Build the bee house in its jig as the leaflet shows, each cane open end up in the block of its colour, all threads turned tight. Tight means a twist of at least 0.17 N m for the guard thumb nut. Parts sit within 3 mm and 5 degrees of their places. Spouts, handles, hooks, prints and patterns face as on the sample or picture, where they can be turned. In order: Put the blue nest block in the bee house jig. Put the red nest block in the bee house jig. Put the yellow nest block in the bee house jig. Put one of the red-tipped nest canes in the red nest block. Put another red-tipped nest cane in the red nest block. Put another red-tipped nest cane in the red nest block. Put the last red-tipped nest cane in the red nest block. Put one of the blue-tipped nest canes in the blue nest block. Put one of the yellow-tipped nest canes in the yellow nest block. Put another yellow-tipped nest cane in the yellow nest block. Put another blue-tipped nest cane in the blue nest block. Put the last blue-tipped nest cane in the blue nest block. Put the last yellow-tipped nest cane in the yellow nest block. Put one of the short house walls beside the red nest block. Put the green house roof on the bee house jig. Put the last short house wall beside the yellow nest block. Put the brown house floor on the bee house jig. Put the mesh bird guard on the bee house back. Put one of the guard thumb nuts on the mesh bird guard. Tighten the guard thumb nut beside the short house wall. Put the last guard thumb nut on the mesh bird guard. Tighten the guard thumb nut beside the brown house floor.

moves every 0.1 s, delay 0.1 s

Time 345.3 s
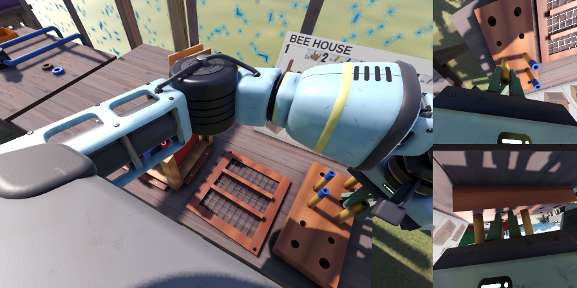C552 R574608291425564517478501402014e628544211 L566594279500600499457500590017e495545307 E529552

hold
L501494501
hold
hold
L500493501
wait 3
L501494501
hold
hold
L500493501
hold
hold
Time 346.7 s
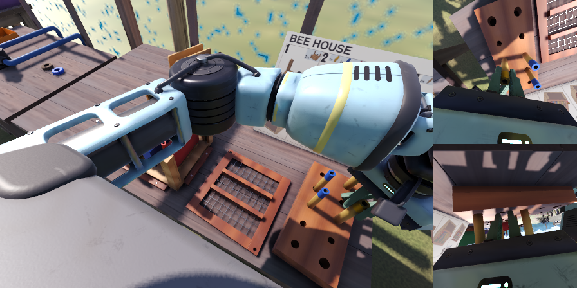C552 R574608291425564517478501402014e628544211 L566594279500600499457500590017e495545307 E529552

hold
L501494501
hold
hold
L500493501
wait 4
L501494501
hold
hold
L500493501
hold
hold
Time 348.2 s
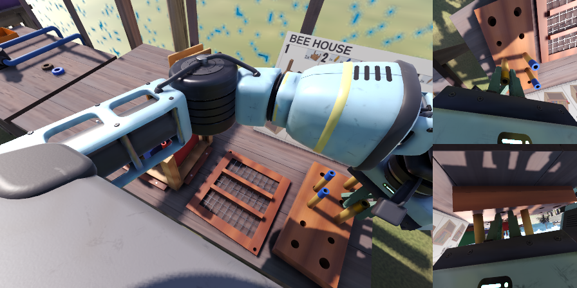C552 R574608291425564517478501402014e628544211 L566594279500600499457500590017e495545307 E529552

hold
hold
L501494501
hold
hold
hold
L500493501
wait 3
L501494501
hold
hold
L500493501
hold
hold
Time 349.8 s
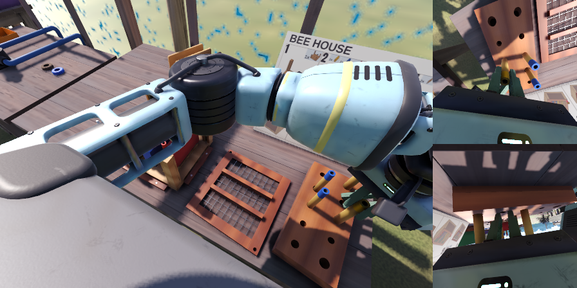C552 R574608291425564517478501402014e628544211 L566594279500600499457500590017e495545307 E529552

L501494501
hold
hold
L500493501
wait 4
L501494501
hold
hold
L500493501
hold
hold
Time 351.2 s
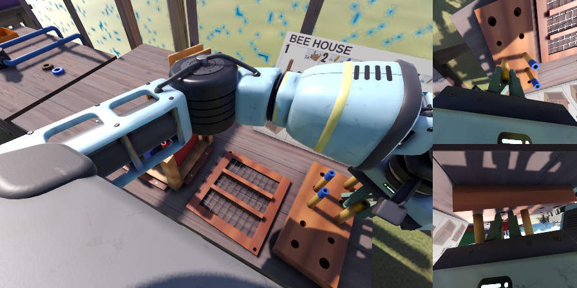C552 R574608291425564517478501402014e628544211 L566594279500600499457500590017e495545307 E529552

hold
L501494501
hold
hold
L500493501
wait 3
L501494501
hold
hold
L500493501
hold
hold
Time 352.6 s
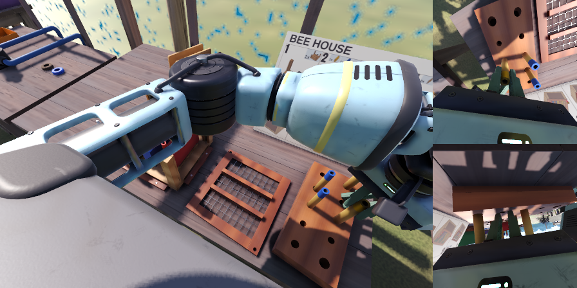C552 R574608291425564517478501402014e628544211 L566594279500600499457500590017e495545307 E529552

hold
hold
L501494501
hold
hold
hold
L500493501
hold
hold
hold
L501494501
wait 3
L500493501
L500493501500500500500
hold
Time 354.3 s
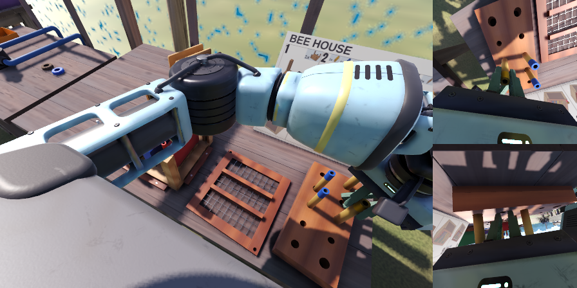C552 R574608291425564517478501402014e628544211 L566594279499600499457500590017e495545307 E529552

hold
L501494501
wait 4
L500493501
hold
hold
hold
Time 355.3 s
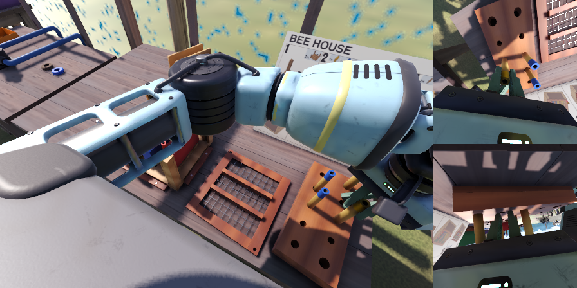C552 R574608291425564517478501402014e628544211 L566593279500600499457501590017e495545307 E529552

hold
hold
L501494501
hold
hold
hold
L500493501
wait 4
L501494501
hold
hold
L500493501
hold
hold
hold
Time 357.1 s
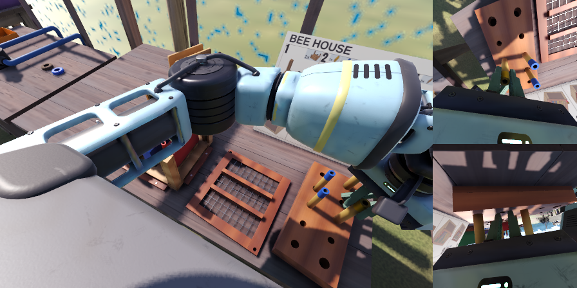C552 R574608291425564517478501402014e628544211 L566593279499600499457501590017e495545307 E529552

hold
L501494501
hold
hold
hold
L500493501
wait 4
L501494501
hold
hold
L500493501
hold
hold
hold
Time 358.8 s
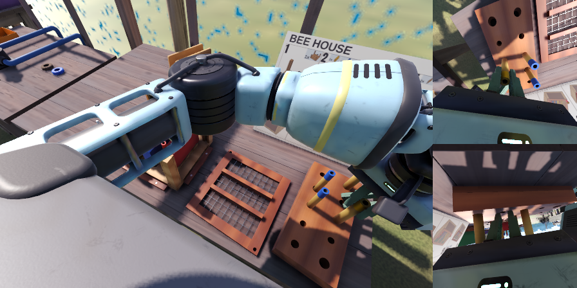C552 R574608291425564517478501402014e628544211 L566593279499600499457501590017e495545307 E529552

L501494501
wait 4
L500493501
hold
hold
hold
L501494501
hold
hold
hold
L500493501
hold
hold
hold
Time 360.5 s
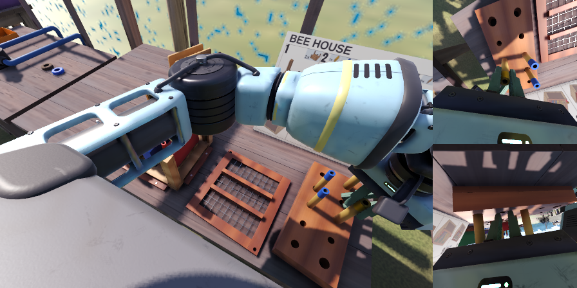C552 R574608291425564517478501402014e628544211 L566593279500600499457501590017e495545307 E529552

L501494501
hold
hold
hold
L500493501
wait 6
L501494501
hold
hold
hold
L500493501
hold
hold
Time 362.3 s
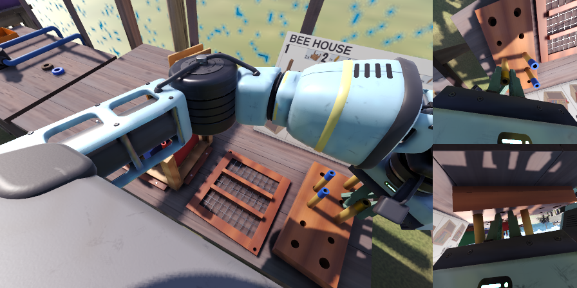C552 R574608291425564517478501402014e628544211 L566593279500600499457501590017e495545307 E529552

hold
hold
hold
L501494501
hold
hold
L500493501
hold
hold
hold
L501494501
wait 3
L500493501
hold
hold
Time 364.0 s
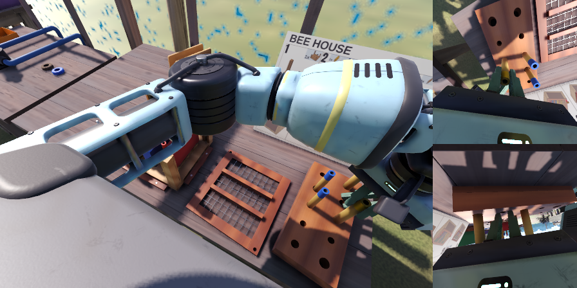C552 R574608291425564517478501402014e628544211 L566593279500600499457501590017e495545307 E529552

hold
hold
hold
L501494501
hold
hold
L500493501
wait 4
L501494501
hold
hold
L500493501
hold
hold
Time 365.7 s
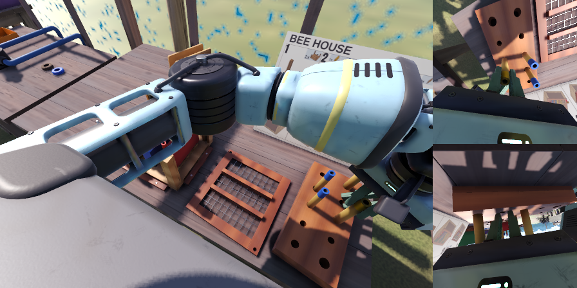C552 R574608291425564517478501402014e628544211 L566593279500600499457501590017e495545307 E529552

hold
hold
hold
L501494501
hold
hold
hold
L500493501
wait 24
L501493501
hold
hold
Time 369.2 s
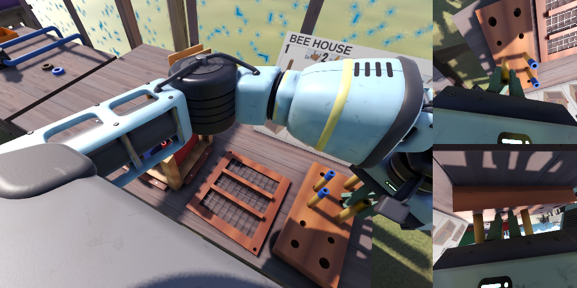C552 R574608291425564517478501402014e628544211 L566593279499600499457501590017e495545307 E529552

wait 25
L500493501
hold
hold
hold
hold
hold
hold
hold
L501494501
hold
hold
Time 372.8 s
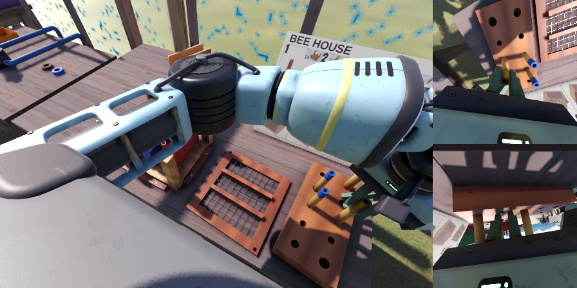C552 R574608291425564517478501402014e628544211 L566592279499600499457501590017e495545307 E529552

hold
L500493500
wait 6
L501494501
hold
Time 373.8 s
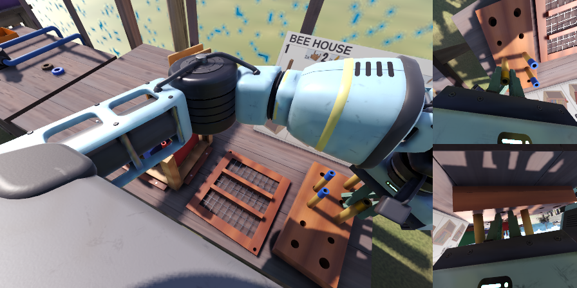C552 R574608291425564517478501402014e628544211 L566592279500600499457500590017e495545307 E529552

hold
L500493501
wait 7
L501494501
hold
hold
hold
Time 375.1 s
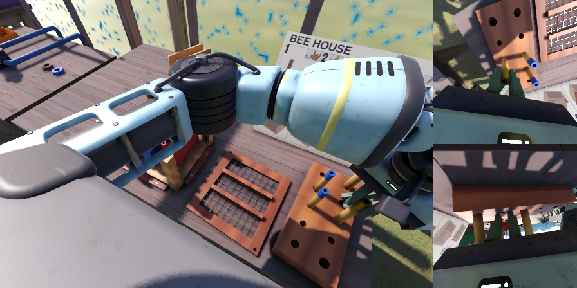C552 R574608291425564517478501402014e628544211 L566592279500600499457501590017e495545307 E529552

L500493501
hold
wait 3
L501502501
L501499501
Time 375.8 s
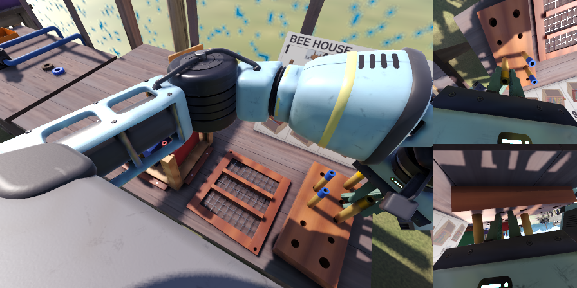C552 R574608291425564517478501402014e628544212 L566590280500600500457500590017e496544307 E529551

L501495500
L501494501
L501494501
L501494501
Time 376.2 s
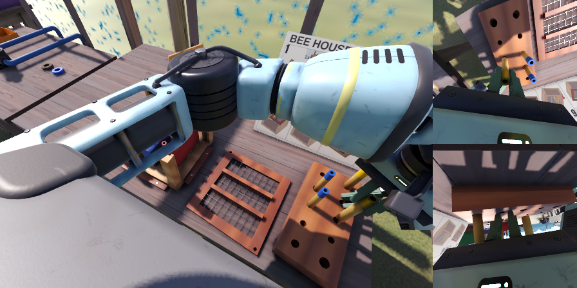C552 R574608291425564517478501402014e628544212 L566588280500600500457500590017e496543307 E529552

L501496501
hold
hold
R500507498499500498500 L501486501e501488499
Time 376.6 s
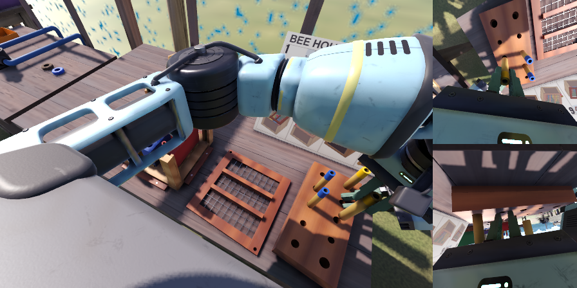C552 R574608291425564517478501402014e628544212 L566586279500600500457500590017e496542307 E529552

R501497499499500499500 L500471502e498473500
R508487498 L494460505e493465503
R517478495499500497500 L484459509500499500500e486465508
R527472492 L469469516500496500500e472473519
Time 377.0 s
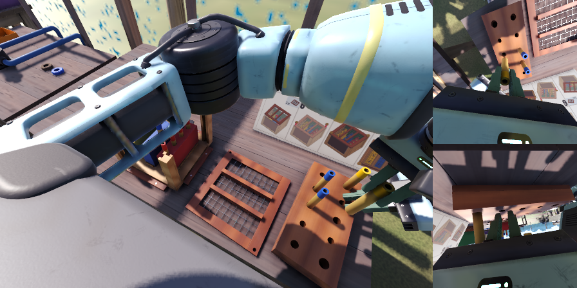C552 R576604290426565517478500402014e628540208 L564573281500600500457500590017e492528308 E529552

R534468492 L458484522500493500500e461489528
R538467493 L453495526499491500500e456499530
R537469492 L451500527499491501500e453502528
R526473489500498495500 L452500526500492501500e453501524
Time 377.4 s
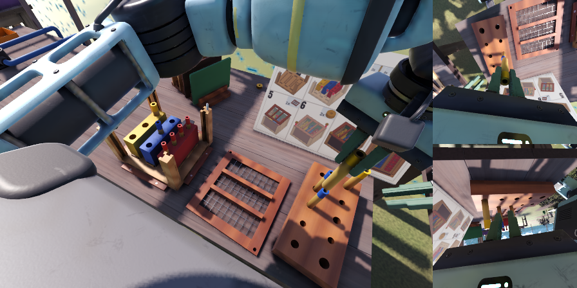C552 R589593286427566517478500402014e629536203 L549566289500600500449500586017e479525317 E529552

R516478485499497490500e501491493 L451500526500493501500e448493519
R513478482498496486500e502497494 L451500526500493500500e446492515
R515475479498495483500e497472484 L452500526500492500500e447499513
R516473477499495482500 L452501526499492501500e449505509
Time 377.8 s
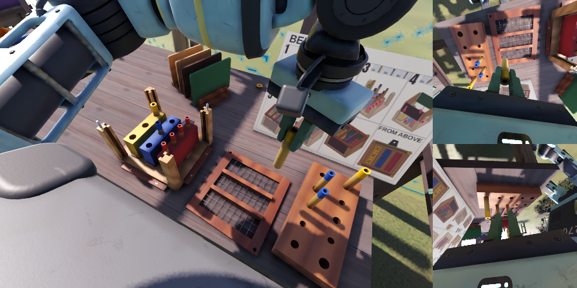C552 R599580279438578512483501401014e630528195 L525566301500600500439500579017e450524327 E529551

R517469477499495482500 L451499526499493501500e448504505
R517473477498495482500e498487485 L452501526500493500500e447505501
R518473478498495482500e499494487 L452501526500492500500
R518471478498495482500e499495488 L452500526500492501500
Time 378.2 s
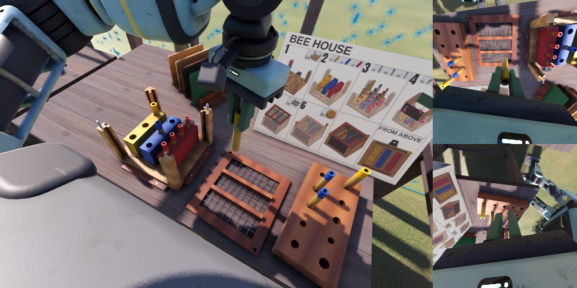C552 R606568269461592507491503400014e629520188 L504566313500600499430501571017e427526328 E529552

R518471478498495482500e499496490 L452500526500493501500
R518471478498495482500 L452500526500493500500
R517471479498495482500 L451500526500492500500
R514475483498496485500 L451500526500492500500
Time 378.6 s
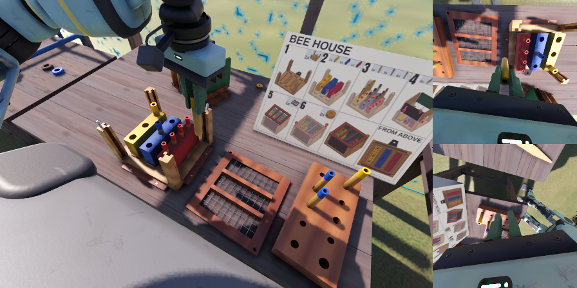C552 R614555259486599502498502400014e628518183 L483566324500600499422501563017e406530323 E529552

R511481487498497489500 L451500526500493500500
R507490493499498494500 L452500526500492501500
R502497498 L453502525500491501500
R500500500 L456507523500492500500
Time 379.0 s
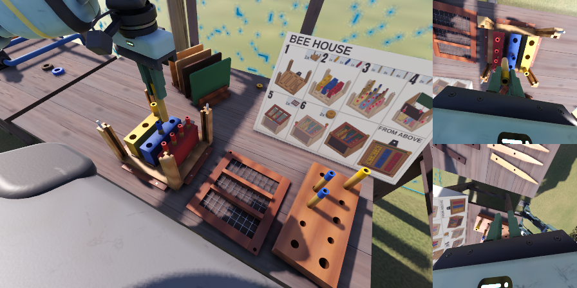C552 R618548255500600501502501400014e627516181 L464566334500600499416501554017e393533317 E529552

L462513520500495500500
L476519513
L491524506
L499521502
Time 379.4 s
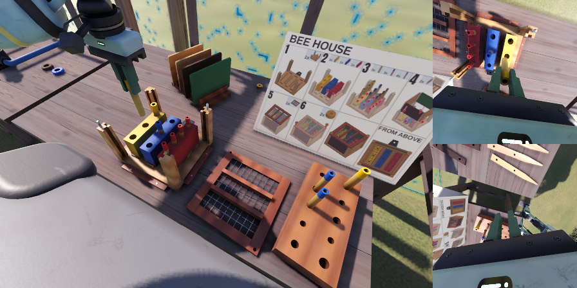C552 R618548255500600501503501400014e627516181 L449572343500600499412501547017e383537310 E529552

L500514500
L500507500
L500503500
hold
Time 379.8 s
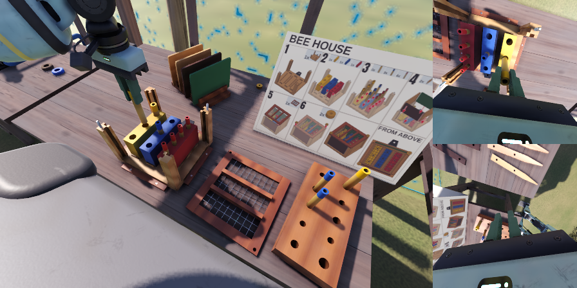C552 R618548255500600500503500400014e627516181 L448578343500600499412501548017e381539309 E529552

hold
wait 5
L499500499
hold
hold
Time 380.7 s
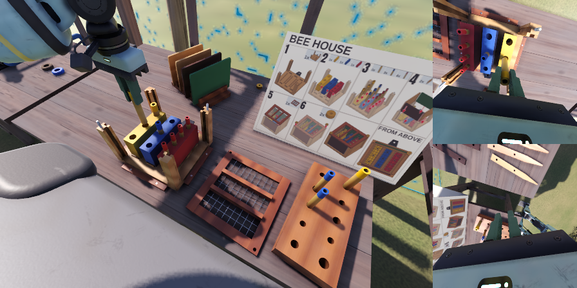C552 R618548255500600500503500400014e627516181 L448578343500600499412501548017e381539309 E529552

hold
L499502499501499500500
L499505499
L499506499
L499506500
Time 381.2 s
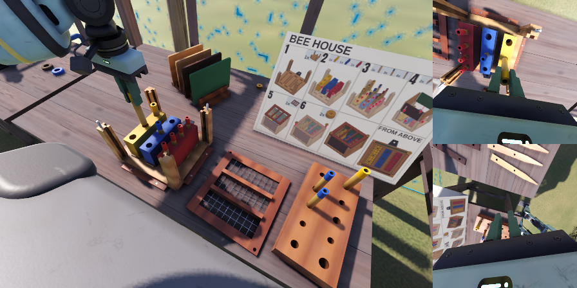C552 R618548255500600500503500400014e627516181 L448579342500600500412500547017e380539308 E529552

L500506500
L500507500e498499499
L500510500e499498499
L500515500
